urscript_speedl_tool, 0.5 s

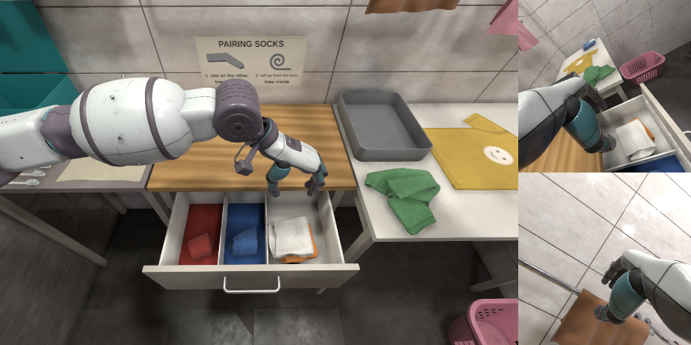R 323 62 655, -1 65 76, 0 -76 65, 52, tips 21 22 153, 30 94 155, 6 94 155. L 83 468 312, 1 100 -4, -99 1 -12, 64, tips 21 -16 153, 30 -100 155, 6 -101 154. Base. Head 0 52. Camera 1404, 0 79 61, 100 0 0

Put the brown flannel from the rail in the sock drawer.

speedl(in_tool([0.000, 0.000, 0.000, 0.00, 0.00, 0.00]), a=5) # right
rq_move(144) # right
set_thumb([0.000, 0.000, 0.000]) # right
set_index([0.000, 0.000, 0.000]) # right
set_middle([0.000, 0.000, 0.000]) # right
speedl(in_tool([-0.055, -0.022, -0.181, 0.03, 0.15, -0.32]), a=5) # left
rq_move(117) # left
set_thumb([0.000, 0.000, 0.000]) # left
set_index([0.000, 0.000, 0.000]) # left
set_middle([0.000, 0.000, 0.000]) # left
set_base([0.000, 0.000, 0.000])
set_head([0.00, 0.00])
